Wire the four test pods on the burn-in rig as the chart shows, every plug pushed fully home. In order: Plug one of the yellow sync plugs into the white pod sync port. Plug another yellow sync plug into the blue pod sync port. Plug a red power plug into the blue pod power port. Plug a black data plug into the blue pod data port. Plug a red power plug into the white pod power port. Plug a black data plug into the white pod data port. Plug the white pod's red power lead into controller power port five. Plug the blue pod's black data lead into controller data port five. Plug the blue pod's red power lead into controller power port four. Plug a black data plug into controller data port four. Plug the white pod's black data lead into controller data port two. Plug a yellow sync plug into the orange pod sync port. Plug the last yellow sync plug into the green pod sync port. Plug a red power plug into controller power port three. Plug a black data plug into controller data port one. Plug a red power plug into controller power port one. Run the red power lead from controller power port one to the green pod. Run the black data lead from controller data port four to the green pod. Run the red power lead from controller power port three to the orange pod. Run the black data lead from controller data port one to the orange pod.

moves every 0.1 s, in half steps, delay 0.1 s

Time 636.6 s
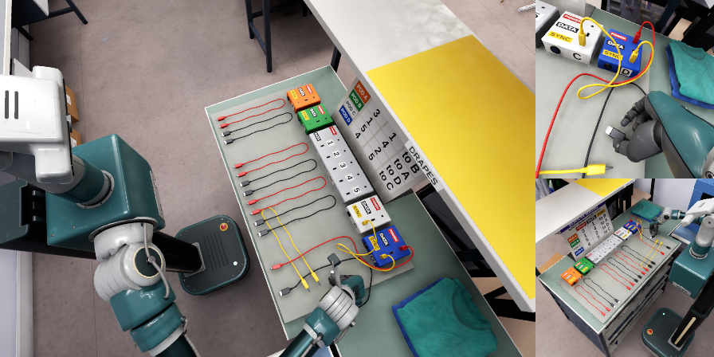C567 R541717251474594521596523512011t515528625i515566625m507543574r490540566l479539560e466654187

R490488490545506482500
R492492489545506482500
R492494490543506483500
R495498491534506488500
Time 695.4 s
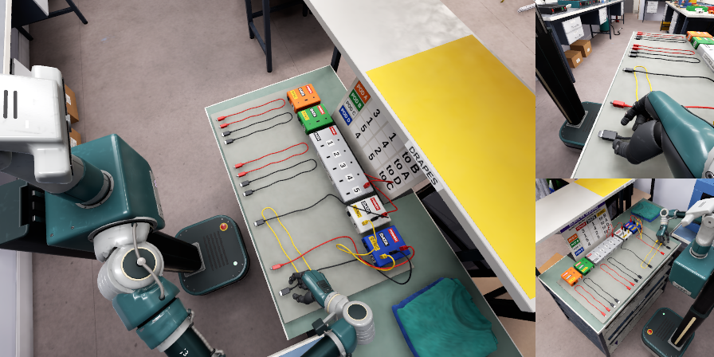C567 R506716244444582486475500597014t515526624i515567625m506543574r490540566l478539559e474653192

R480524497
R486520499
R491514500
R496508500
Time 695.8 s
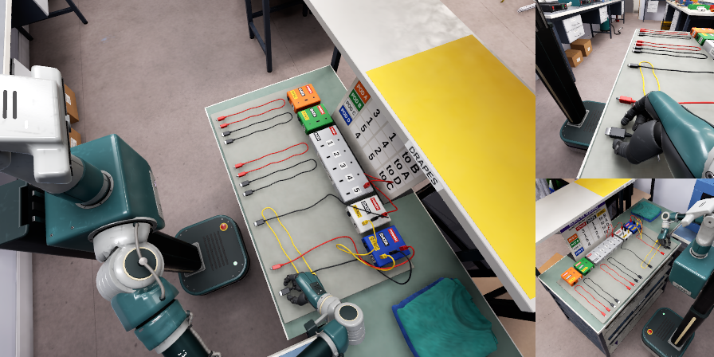C567 R502721243444582486475500597014t515526624i515567625m506543574r490540566l478539559e472653191

hold
R496504502
Rt499502500i499498500
Rt499504500i500496500
R496504500i500495500
Rt499505500i500494500
Rt499506500i500493500
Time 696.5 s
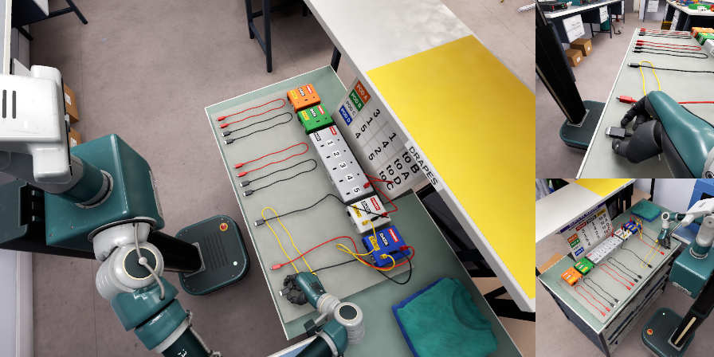C567 R502721243444582486475500597014t516526625i515566626m506543574r490540566l478539559e473653191

Ri500492499
Rt499506500i501491499
Rt499506500i501490499
Rt499502499i500497499
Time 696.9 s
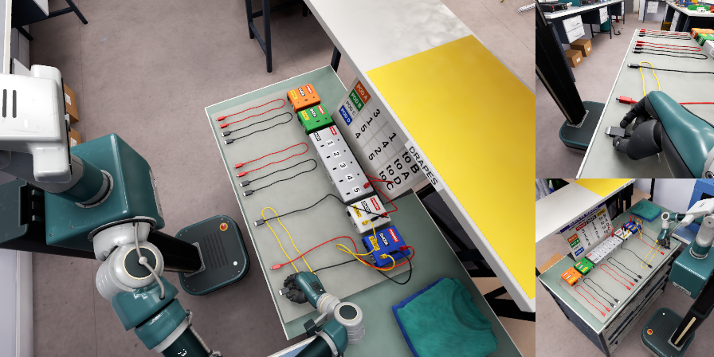C567 R502721243444582486475500597006t516531625i516561626m506543574r490540566l478539559e472653191

Rt499507498i501491497m500500499r500500499
Rt500513495i502486494m500500497r500500497l501500497
Rt500518494i503482493
Rm500500497r500500497
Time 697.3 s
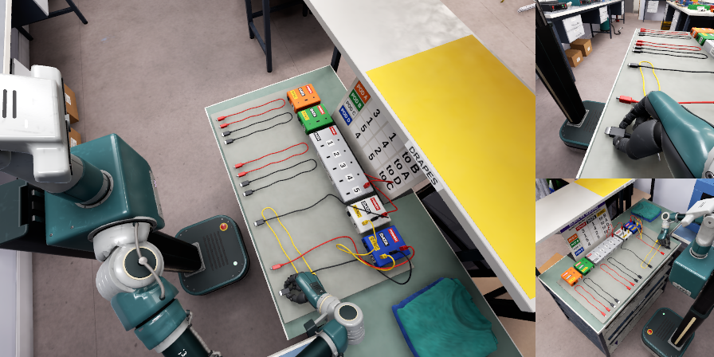C567 R502721243444582486475500597005t516531625i516559626m506544573r490540565l479539559e472653191

Rt500517495m500500497r500500497l501501498
Rm500500497l501501498
Rm500500497r500500497l500500498
Rm500500497l500500498
Rm500500497r500501497l500500498
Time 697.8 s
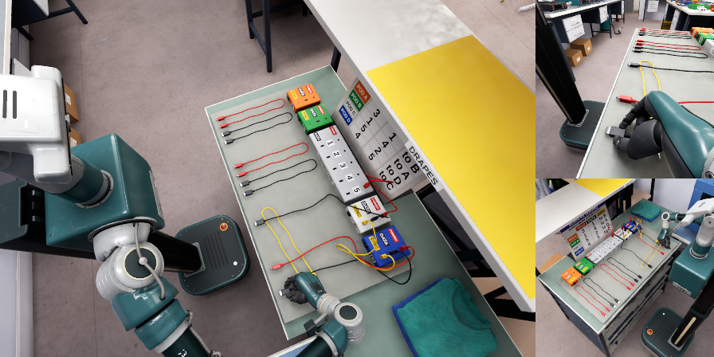C567 R502721243444582486475500597004t516532625i516558626m506544568r490540560l479540554e472653191

R496498500
R496488500m500500497r500501498l500501498
R497470499502504495500
R503452496503510489500t501512496i502488496m500501498r499501498
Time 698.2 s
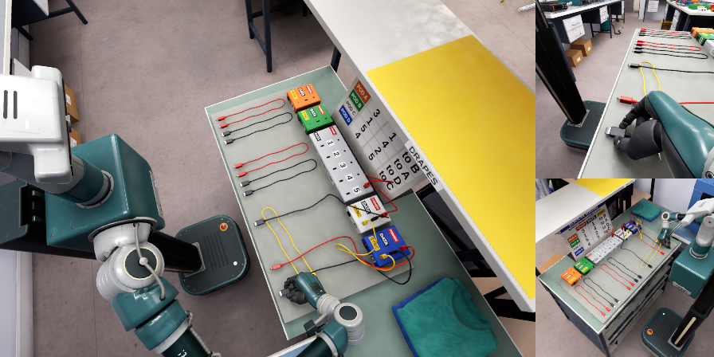C567 R502720243444582486475500597004t515532625i516558626m506544565r490541557l479540552e472653190

R507436492504518482500t500508498i501492498l500501499
R513426491503524476500r500501500l500501500
R519420494503528471500
R526422497502532467500t501508498m500500501
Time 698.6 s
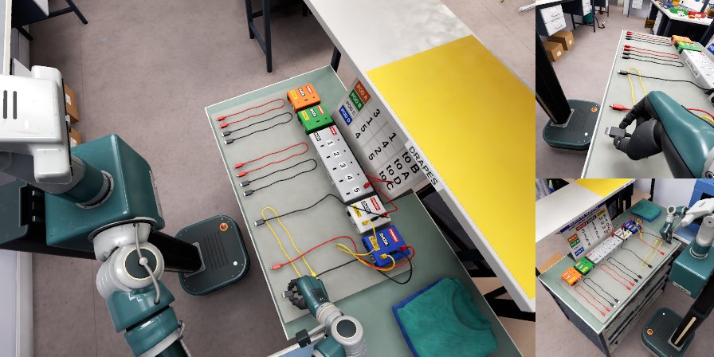C567 R505707242456589494489501599006t515531625i516559626m506545563r490542556l478542551e466643184

R531428503500534463500
R533432507500534463500t501509497
R533440510500532466500
R530448509500528470500
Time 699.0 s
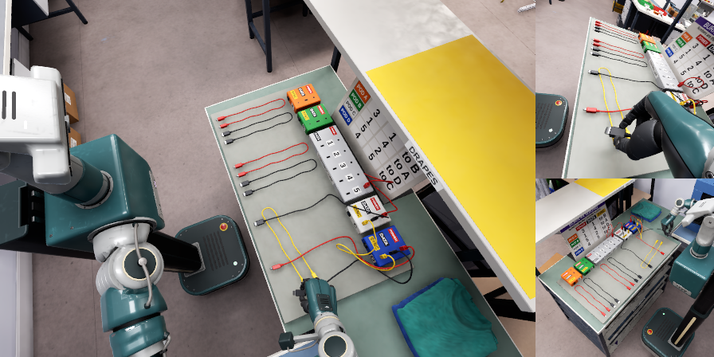C567 R514693242479598502513500599005t516532624i516559626m506545564r490542557l478542551e456630177

R522462506499520478500t500508498
R512474505499514485500
R505488504
R499496503501502497500t501508498
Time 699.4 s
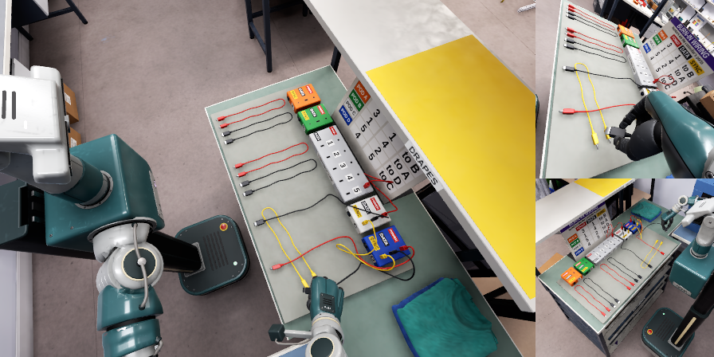C567 R519686243494600503526499597005t516532624i516559626m506545564r490542557l478542551e450623175

R498500501
hold
hold
R500498516498504496500
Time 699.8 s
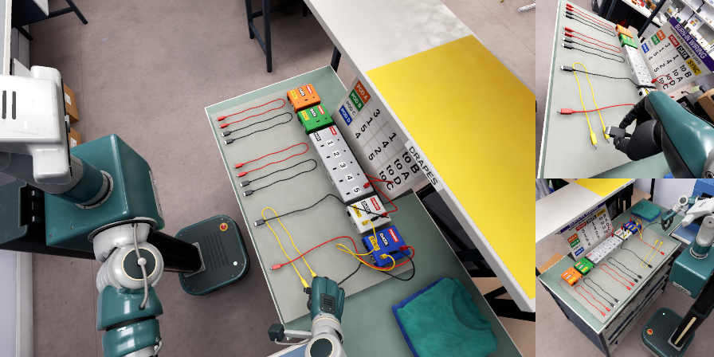C567 R519686243494600504526498597005t516532624i516559626m506545564r490542557l478542551e450623175

R505500534495510491500
R509500559491516484500
R514500579489522476500
R518500595489528472500t501509498i502491497
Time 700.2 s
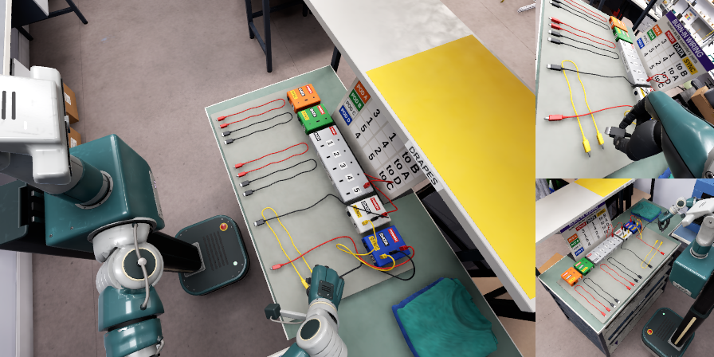C567 R521686251502600499534500594005t516531624i516559626m506545564r490542557l478542551e452624176

R520500603488530470500t501511497i502488496
R525500609485532469500t501513496i502487495m500500499e586586549
R533500614485532467500t501515496i502486495r499501499
R540502615480534468500t501516495i503485494
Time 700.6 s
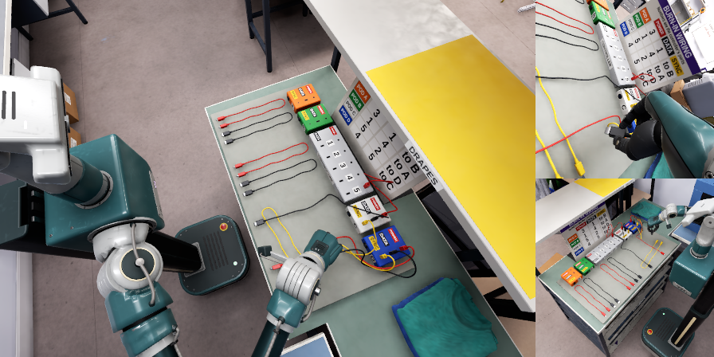C567 R527686272521597488553499585005t516532624i516558626m506545564r490542557l478542551e464638182

R543508613477534471500t501517495i503484494
R548508613477534474500
R550510612475532475500
R549512610473532476500
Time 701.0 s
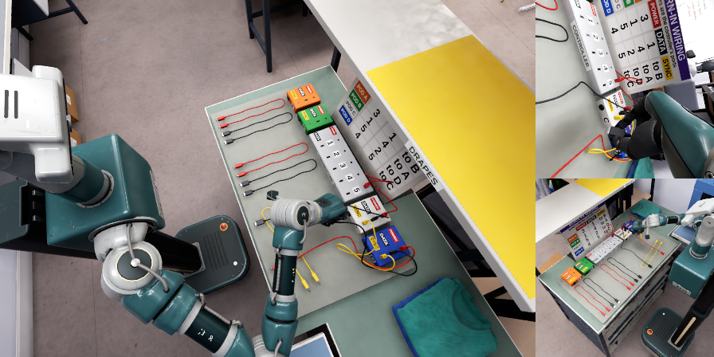C567 R537688295534588467571499570005t516532624i516558626m506545563r489543556l478542551e488658209

R550514609471532477500
R550516607471532477500e540504670
R550518605474532478500e525492666
R545524587475530479500
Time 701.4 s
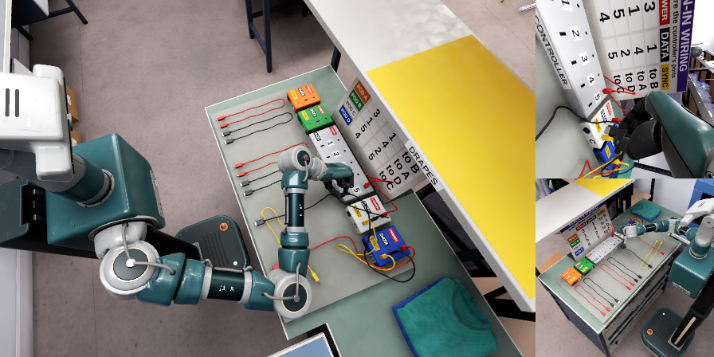C567 R548690317537574444585498553005t516532624i516558626m506545563r489543556l478542551e500664244

R538532561477526483500
R529542528482520487500
R522548499485514490500
R516548484488510495500
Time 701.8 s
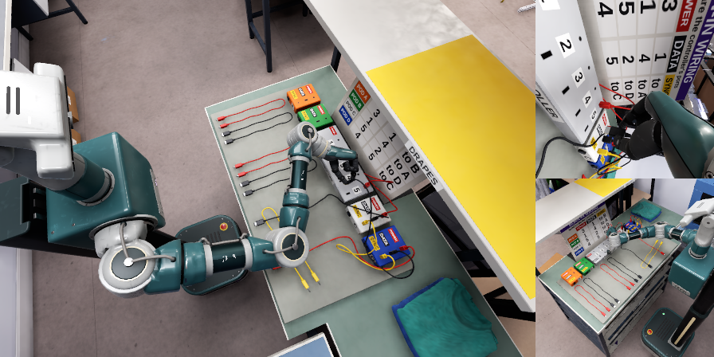C567 R555697327533561428592495538005t516532624i516558626m506545563r489543556l478542551e500663269

R509542484492506498500t501512497i501488496m500500499l500500499
R503528489t501508498i500493498
R499516494m500500501l501500500
R498506496r500500501
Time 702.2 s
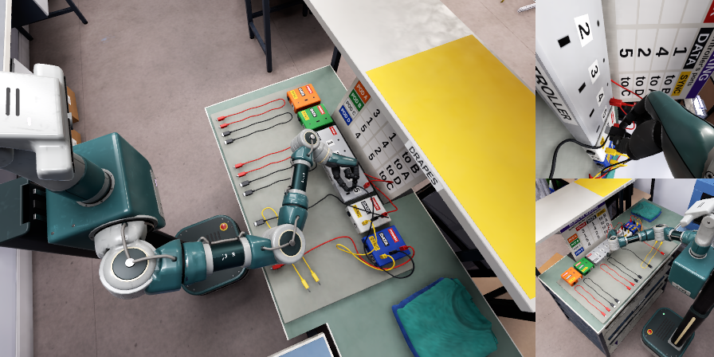C567 R557704324532557424593495535005t516531625i516559626m507545563r489543556l478542551e498667272

Rl501500501
hold
hold
R499504498497498499500
R499512498493496499500
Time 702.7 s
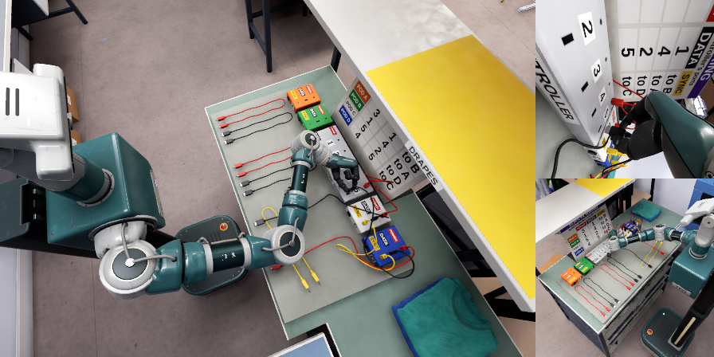C567 R557705323532557424593495535005t517532625i516559626m507545564r490543557l478542552e498667271

R499516498493494499500
R498514501496496500500
R498510501
R496506502
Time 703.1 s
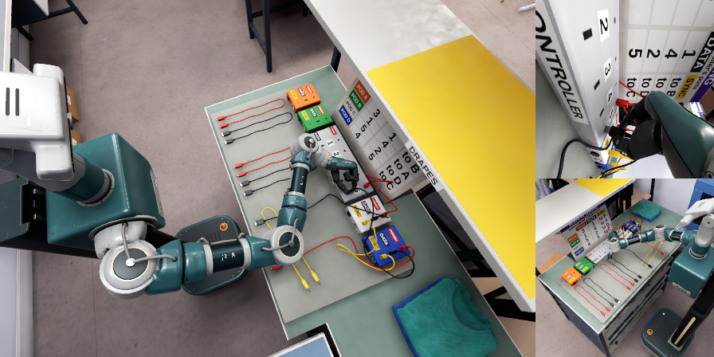C567 R558708323534554423592496538005t516532625i516559626m507545564r490543557l478542552e497668271

Rt501509498i502491497
Rt501510497i502489496
Rt501512497i502487496m500500499r500500499
Rt502514496i502486495
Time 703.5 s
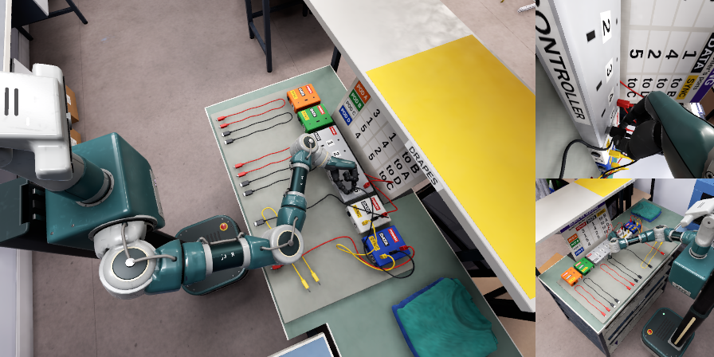C567 R558708323534554423592496538005t516532625i516559626m507545564r490543557l478542552e497668271

Rt502518494i503482493
R497506499t503526490i505474489
R496510497500502500500t503527489i505474488
R496514497500504500500t504527489
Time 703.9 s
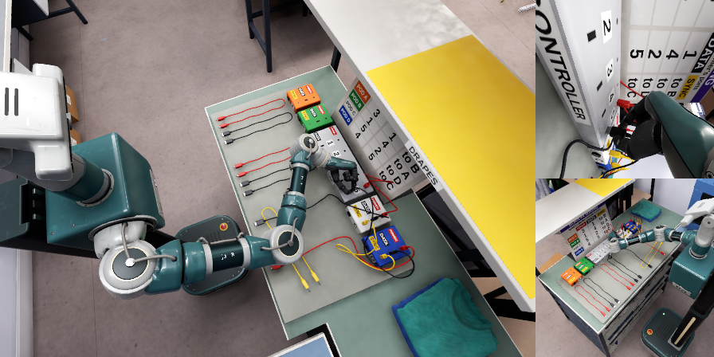C567 R557709323534554423592496538004t515533624i516558626m507545563r490543557l478542551e497668271

R496514497i505473487l500500499
R496514497
hold
R495510496499502503500
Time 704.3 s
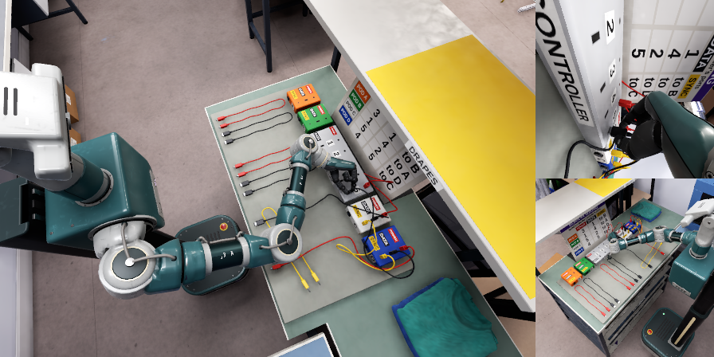C567 R557709323533554423593495537003t514534624i516559626m507545563r490543556l478542551e496669272

hold
Rt507525490
Rt507529488i506468484
R494510497t508532485i507465481
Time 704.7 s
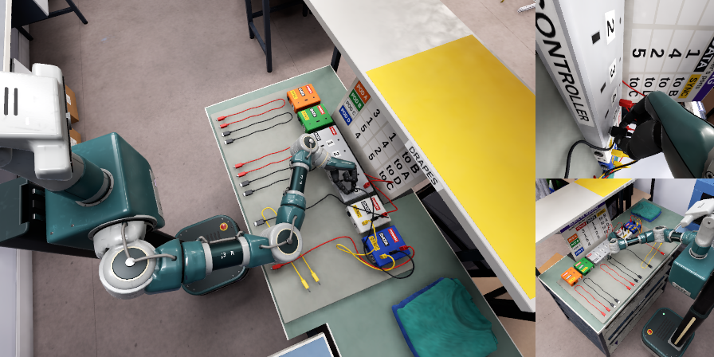C567 R557709323533554422593496536003t514534624i516559626m507545563r490543556l478542551e496669273

Rt508533484i508464480
R494512497
R493512495i508464480
hold
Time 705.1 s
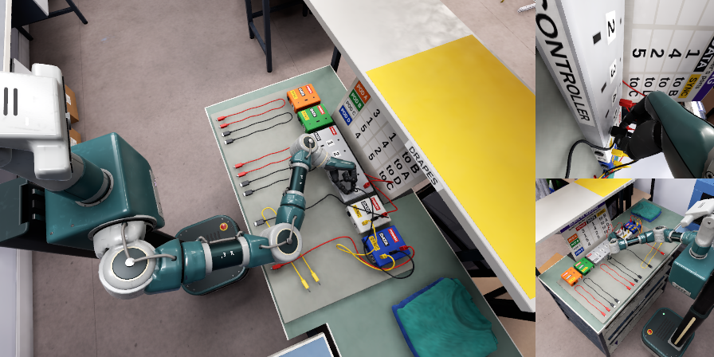C567 R557710323533554422593496536003t515534624i516559626m507545563r490543556l478542551e496669273

hold
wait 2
R495514496
R494516494
R493518495
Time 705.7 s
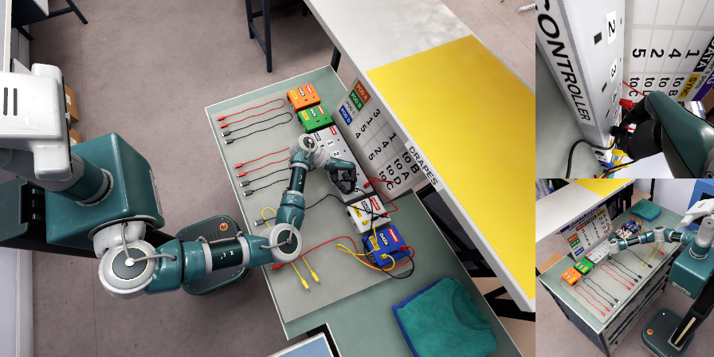C567 R557710323533554422593495536003t515534624i516559626m507545563r490543556l478542551e496669273

R493520492
hold
hold
R494512494
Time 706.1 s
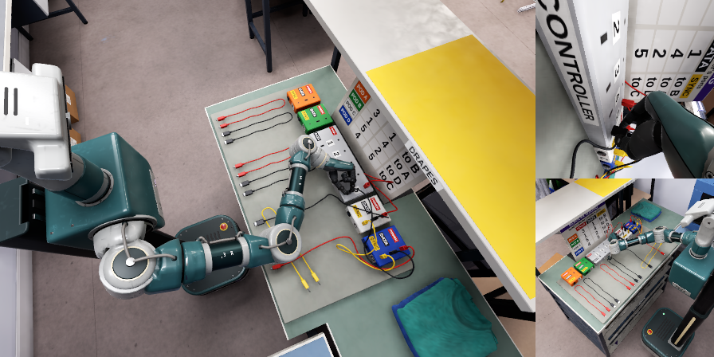C567 R557711323533554422593496536003t515534624i516559626m507545563r490543556l478542551e496670272

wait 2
R496506497t504517494i504480492
R498498501t500499500i500499500
R499498503i500501500
Rt500499500i499501500
Rt500499500i499502500
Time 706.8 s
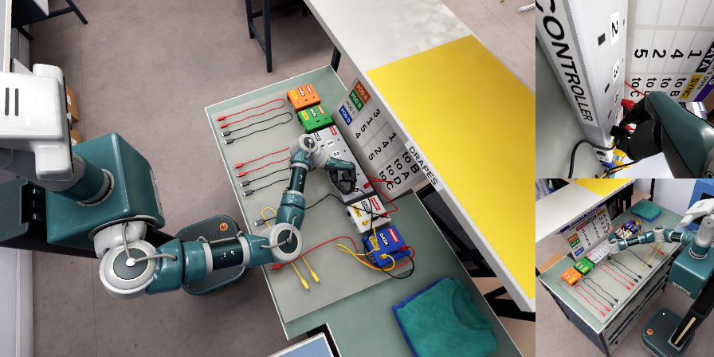C567 R557710323532554422593496536006t515532624i516561626m507545563r490543556l478542551e496669273

Rt500498500i499502500
Rt500495500i499505499m500498503r500498503l500499503
Rt500496500i500503499m500498505r500497504
Rt500499500m500499508r500498506l501498506
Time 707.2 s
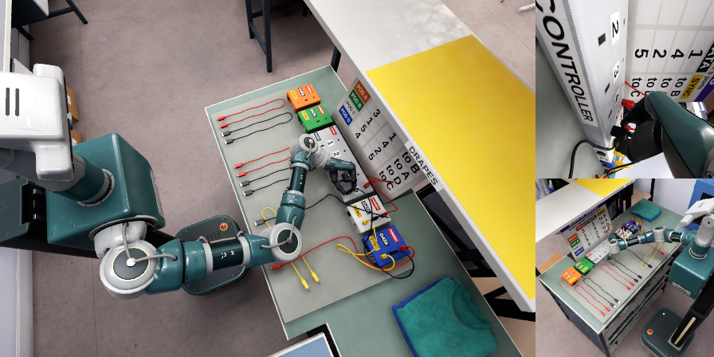C567 R557711323532554422593497536011t515528624i515565626m507544565r490542558l478541552e496669273

Rr500500504l501499503
Rm500500504r500500502
Ri500499500m500500502r500500502l500500502
Rm500500502r500500502
Rr500500502
R496498502m499501502r500500502l501500502
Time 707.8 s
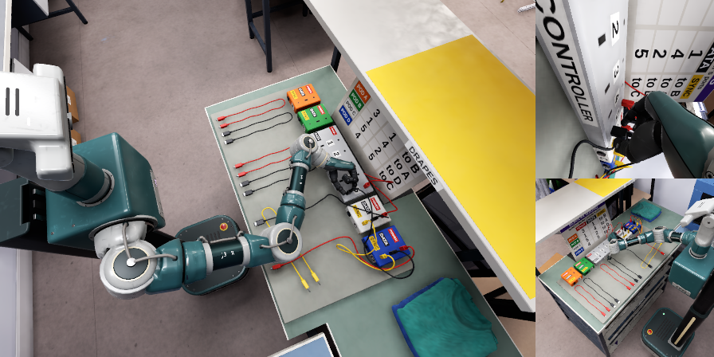C567 R557711323532554422593497536011t515528624i515566625m507543573r490540564l478540558e496669273

R494494506
R491490512
R486480517503498501500e504488507
R480470518505494502500e509486495
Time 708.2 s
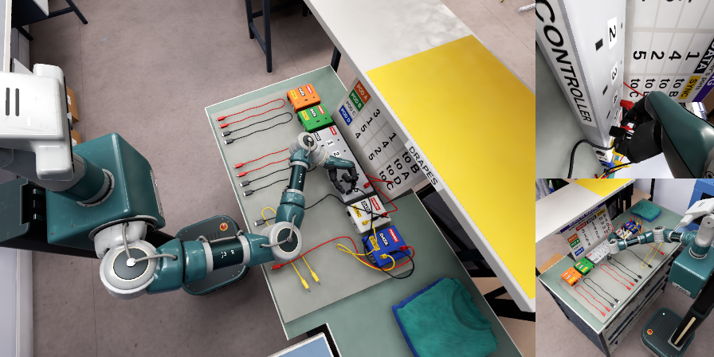C567 R556709325532554422593497536011t515528624i515565626m506544574r490540566l479539559e496669274

R474458503513486507500
R468452483520480512500
R463446461527472515500
R459444445529468520500
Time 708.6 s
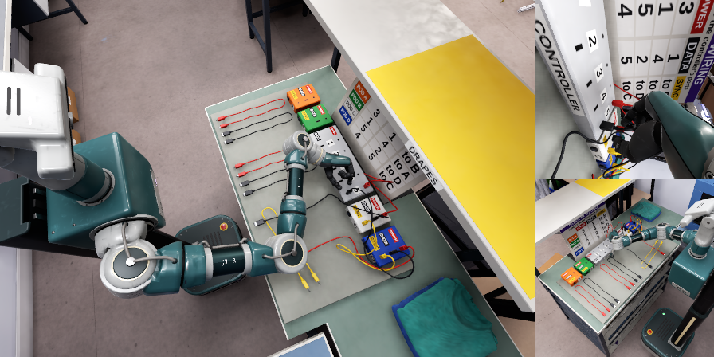C567 R551701325537564433589497546011t515528624i515565626m506544574r490540566l479539559e499667266

R458450439530466522500
R459460438530464525500
R458476441529464528500e476482368
R460484440526464531500
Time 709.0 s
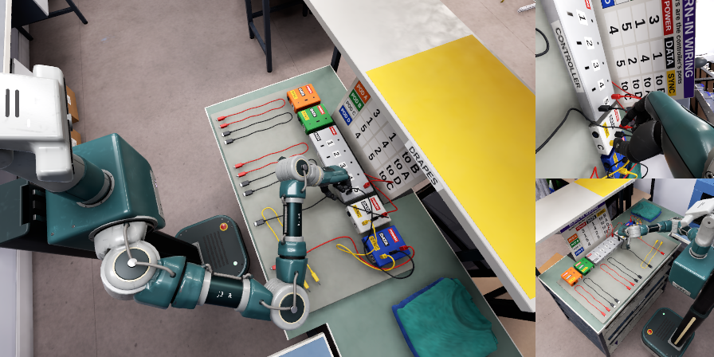C567 R543693313538582458575499566011t515528624i515565626m506544574r490540566l479539559e498666239

R460492440525464534500
R462494439525464534500
R463498440525466534500
R463500440523466533500
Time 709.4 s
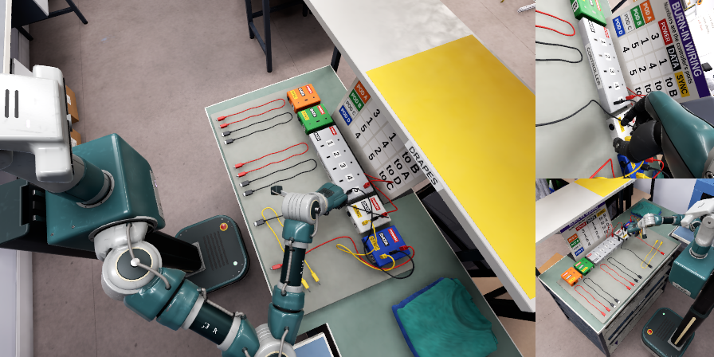C567 R535692301525595482556501583011t515528624i515565626m506544574r490540566l479539559e490660214

R464502442520464537500
R467504443517464539500
R468508445513466541500
R468510445510466540500
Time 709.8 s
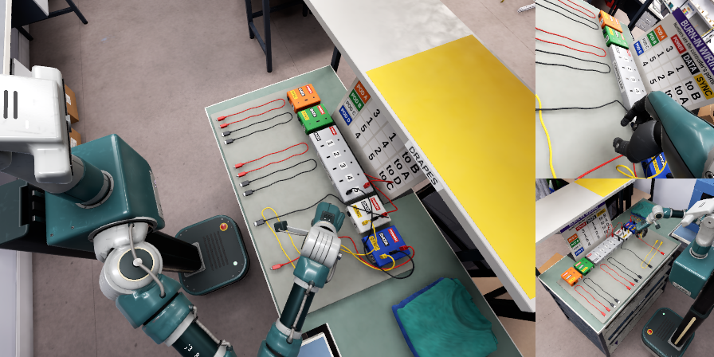C567 R527693290501600498534501594011t515528624i515565626m506544574r490540566l479539559e480654198

R467512443509466541500
R468514445509464541500
R468520445507464542500
R469524447502464542500
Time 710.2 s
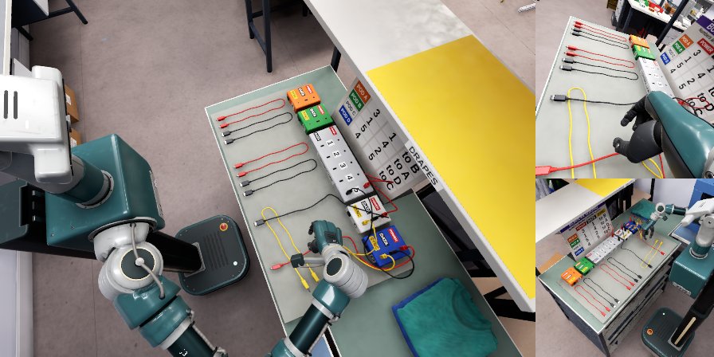C567 R520696278473596501510501600011t515528624i515565626m506544574r490540566l479539559e477652194

R467532447500466541500
R465538448497466540500
R467542452493466538500
R473538458493470533500
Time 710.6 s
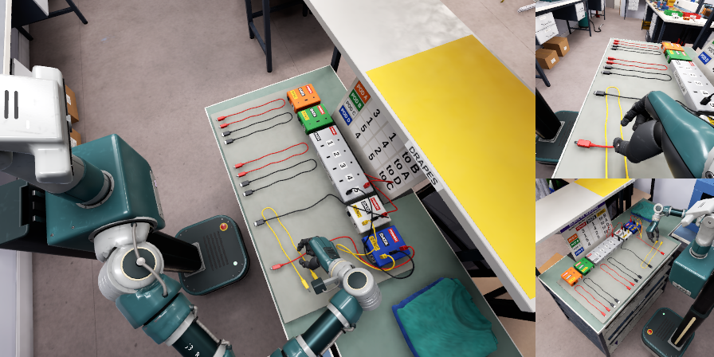C567 R512702267447585492485500599011t515528624i515565626m506544574r490540566l479539559e479657198

R479528470494478526500
R485518481495486516500
R491508491498492508500
hold
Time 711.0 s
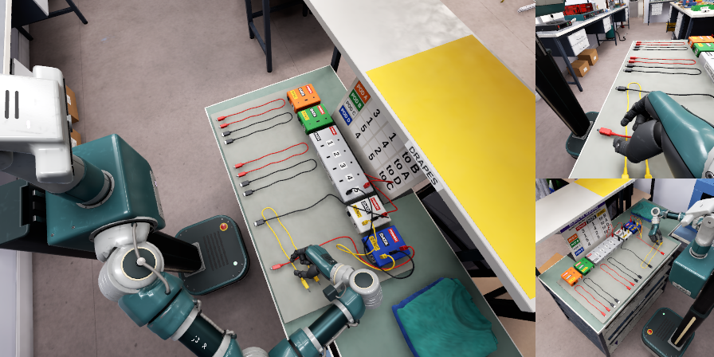C567 R508707260436575481471500596011t515528624i515565626m506544574r490540566l479539559e482661202

hold
hold
B501503500
B503510500
B504517500
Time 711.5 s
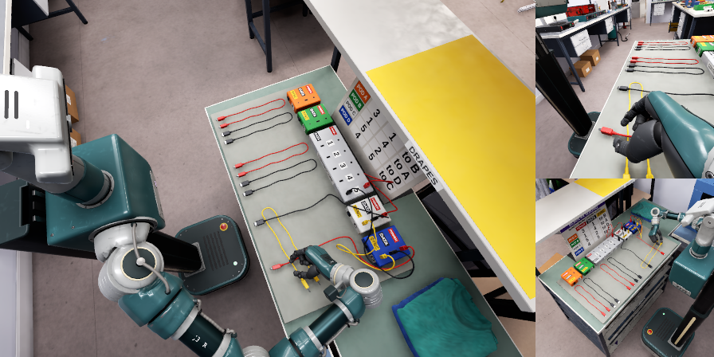C567 R508707260436574481471500596011t515528624i515565626m506544574r490540566l479539559e482661203

B503515500
hold
hold
hold
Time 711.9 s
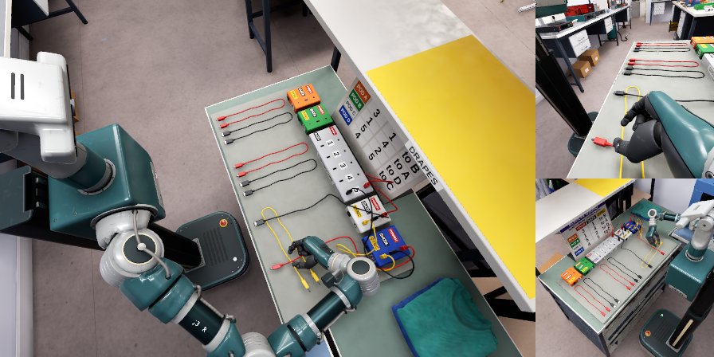C567 R507707267436574480470500596011t515528624i515565626m506544574r490540566l479539559e481661209

hold
hold
hold
hold
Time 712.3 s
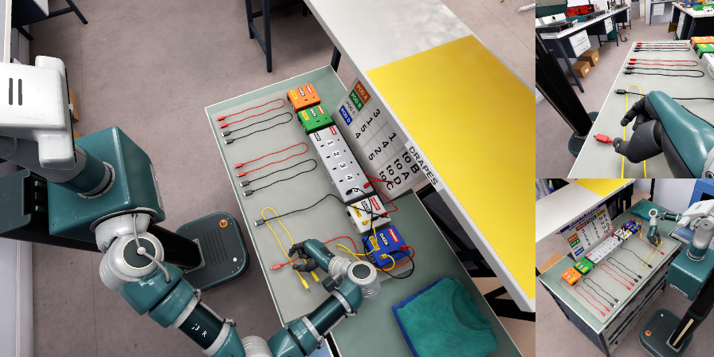C567 R507707265436574481471500596011t515528624i515565626m506544574r490540566l479539559e481661208

hold
hold
R493504499
R486512499
R475522496
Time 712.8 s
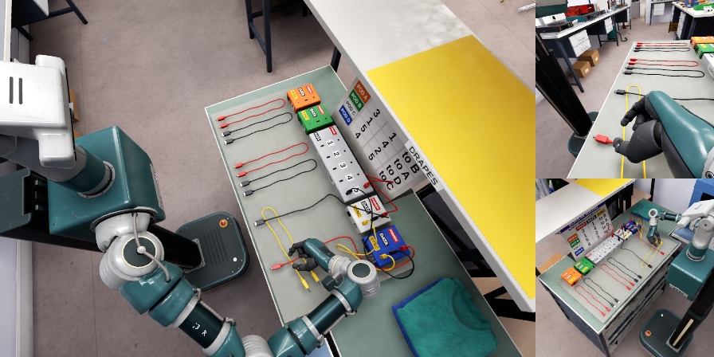C567 R507708265436574481471500596011t515528624i515565626m506544574r490540566l479539559e481661208

R468530492
R465536490
R465538490
R468534492500502500500
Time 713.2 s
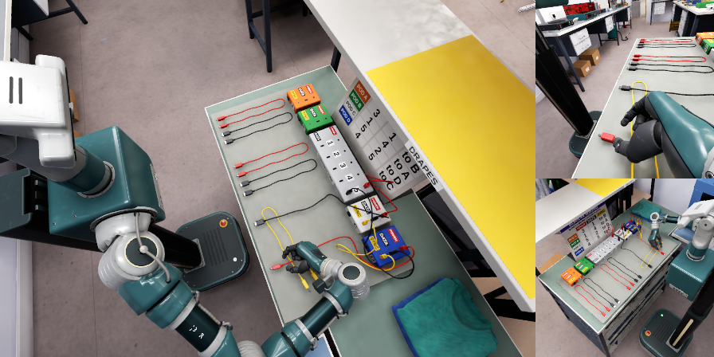C567 R501714264436574480471500596011t515528624i515565626m506544574r490540566l479539559e478662205

R472530495
R480524497
R487520498
R493514499
